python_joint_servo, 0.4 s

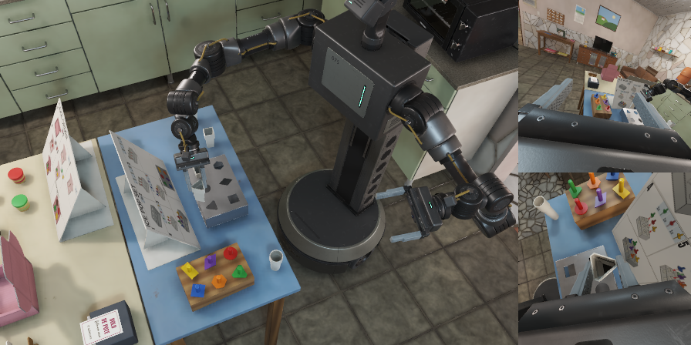R joints 84 21 -80 64 -62 7 -116, 696 -87 178, 22 55 -81, 93 -37 0, 40. L joints -2 62 60 129 -64 8 -77, 447 460 463, 89 -45 -7, -45 -89 12, 110. Torso joints 745. Camera 1089 716 1501, -37 -44 -82, -79 62 2
right.servo_j([1.463, 0.368, -1.390, 1.113, -1.087, 0.130, -2.027])
right.gripper.move(0.040)
left.servo_j([-0.041, 1.088, 1.042, 2.256, -1.120, 0.148, -1.352])
left.gripper.move(0.110)
torso.move(0.745)

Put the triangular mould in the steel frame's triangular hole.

right.servo_j([1.453, 0.324, -1.402, 1.144, -1.085, 0.144, -2.055])
right.gripper.move(0.030)
left.servo_j([-0.040, 1.088, 1.042, 2.258, -1.120, 0.148, -1.350])
